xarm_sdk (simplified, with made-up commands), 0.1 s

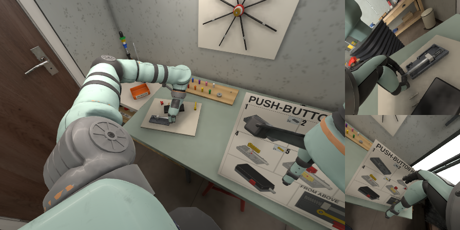R 342 31 294, 0 0 -100, 100 0 0, 81, tips 13 -10 103, 18 89 104, 3 90 105. L 352 448 21, -6 9 -99, 80 60 0, 0, tips 15 -30 90, 16 -45 92, 5 -38 53. Camera 121 66 565, 35 56 -75, 77 -63 -11
right.set_servo_cartesian([341.7, 30.8, 294.3, -179.8, 0.1, 90.0])
right.set_gripper_position(850)
right.move_thumb(12.6, -10.3, 103.3)
right.move_index(17.8, 89.0, 104.3)
right.move_middle(3.4, 89.6, 105.3)
left.set_servo_cartesian([352.1, 447.7, 20.7, 179.7, -6.5, 127.0])
left.set_gripper_position(0)
left.move_thumb(14.6, -30.4, 90.2)
left.move_index(15.7, -45.2, 91.6)
left.move_middle(5.5, -37.7, 53.4)

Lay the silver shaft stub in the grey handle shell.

right.set_servo_cartesian([341.8, 30.8, 294.2, -179.9, 0.0, 90.0])
left.set_servo_cartesian([351.0, 449.1, 19.4, 179.7, -6.5, 127.0])
left.move_thumb(15.4, -36.3, 87.9)
left.move_index(16.7, -39.5, 88.2)
left.move_middle(5.5, -37.7, 53.3)
